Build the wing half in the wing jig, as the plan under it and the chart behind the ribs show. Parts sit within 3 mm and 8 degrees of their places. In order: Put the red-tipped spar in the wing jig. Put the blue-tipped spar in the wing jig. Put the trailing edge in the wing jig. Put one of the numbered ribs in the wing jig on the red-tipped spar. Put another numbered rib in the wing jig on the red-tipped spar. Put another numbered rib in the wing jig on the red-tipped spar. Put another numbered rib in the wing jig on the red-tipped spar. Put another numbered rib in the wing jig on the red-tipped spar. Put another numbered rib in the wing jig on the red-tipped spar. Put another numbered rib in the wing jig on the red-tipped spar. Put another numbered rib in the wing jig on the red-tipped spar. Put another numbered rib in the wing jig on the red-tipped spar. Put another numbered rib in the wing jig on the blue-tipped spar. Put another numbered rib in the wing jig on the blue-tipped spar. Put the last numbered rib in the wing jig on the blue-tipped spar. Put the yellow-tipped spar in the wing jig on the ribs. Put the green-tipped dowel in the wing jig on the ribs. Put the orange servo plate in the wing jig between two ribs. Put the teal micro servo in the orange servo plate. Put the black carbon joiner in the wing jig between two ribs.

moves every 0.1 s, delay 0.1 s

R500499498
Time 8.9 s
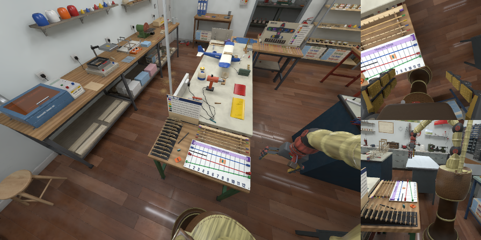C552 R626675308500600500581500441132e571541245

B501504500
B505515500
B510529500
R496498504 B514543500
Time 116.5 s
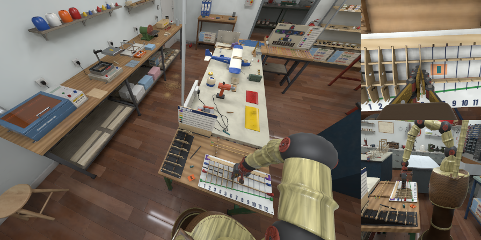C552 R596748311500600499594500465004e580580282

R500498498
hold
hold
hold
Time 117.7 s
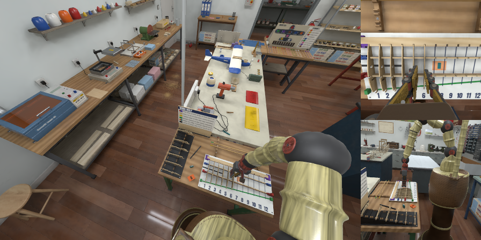C552 R588737311500600499597500475017e573570277

R457497503500483500500
R454500502500482500500
R454500502501481501500
R454500501501481501500
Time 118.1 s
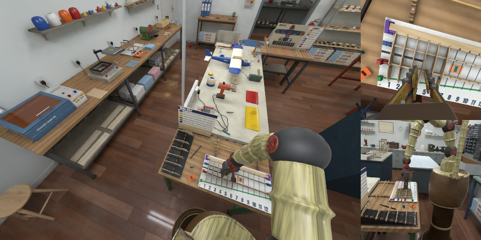C552 R573737312501600499600499497017e564569279

R454499501500481501500
R453500501500481501500
R453500502500481501500
R453500502500481501500
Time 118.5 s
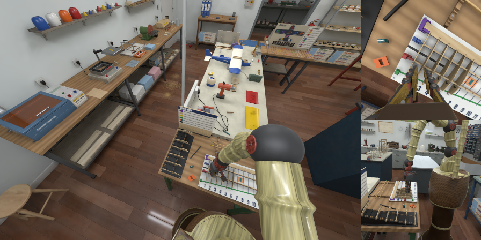C552 R553737313501600499597500524017e552568281

R454499502500481501500
R454500501500481501500
R454500501500482501500
R453500501500482501500
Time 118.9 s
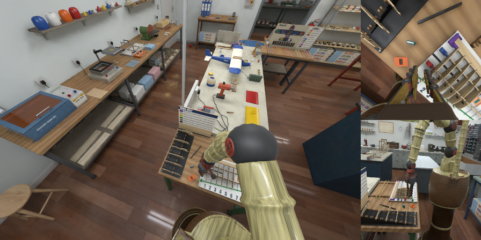C552 R534738315501600499587500550017e539569282

R453499502501481501500
R453499502501481501500
R454500502500481501500
R454500502500481501500
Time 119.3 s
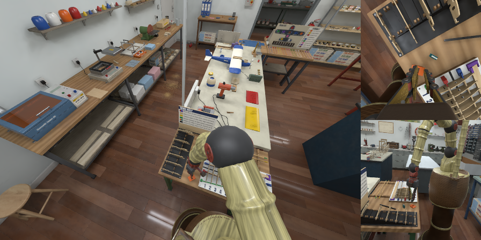C552 R515738316501600500570499571017e526570281

R454500502500481501500
R453499502500481502500
R455500502500482501500
R462504502500485501500
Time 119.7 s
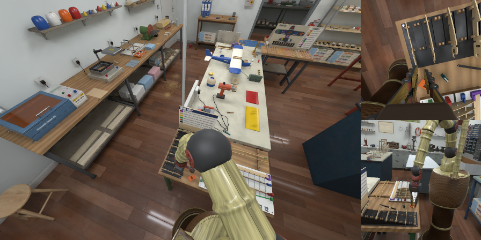C552 R496739317501600500548500588017e514572281

R471509501500488501500
R483510500500493501500
R493508499
hold
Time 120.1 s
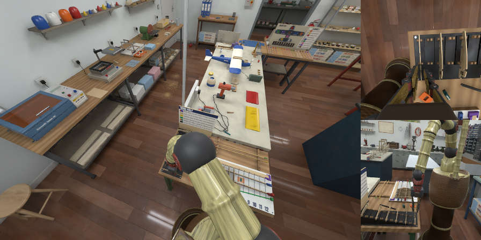C552 R486743318501600500535500594017e506577282

R501500499
hold
hold
R500501499
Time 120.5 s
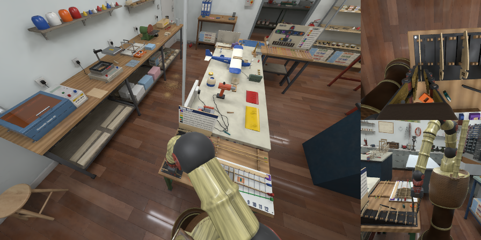C552 R486743318500600500535500594017e506578282

R500504499
R500508498
R500509498
R500507498
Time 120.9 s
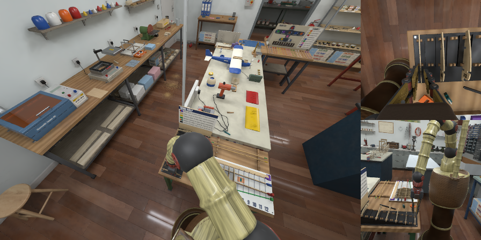C552 R486746318500600500535500594017e505579283

R501504498500499500500
hold
hold
R500498499
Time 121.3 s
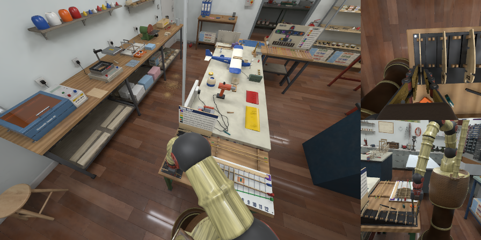C552 R486748318500600500534500594017e505581284

R500499499500500500483
hold
R500498499
hold
hold
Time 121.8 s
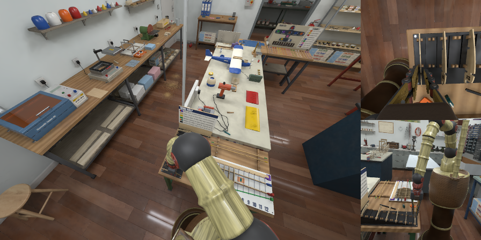C552 R486748318500600499534500594017e505582284

hold
hold
hold
hold
